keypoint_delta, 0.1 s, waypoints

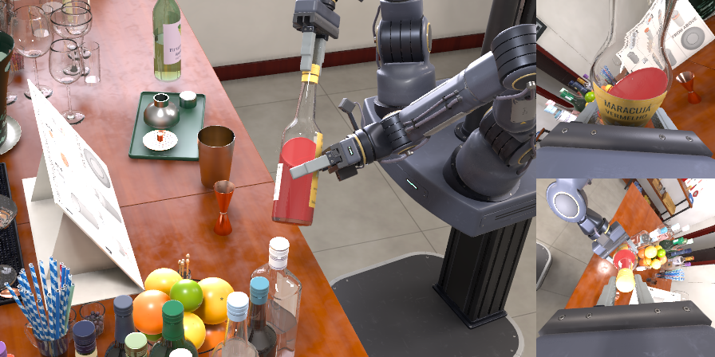R 133 898 1491, -9 72 -69, -52 -63 -58, 31. L 109 1050 1347, -91 27 -32, -5 68 73, 78. Base. Camera 1294, 3 62 78, 100 -6 0

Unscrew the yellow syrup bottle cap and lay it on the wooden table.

R500499499476484486527521517 L500493495508503501495515517 B500500500
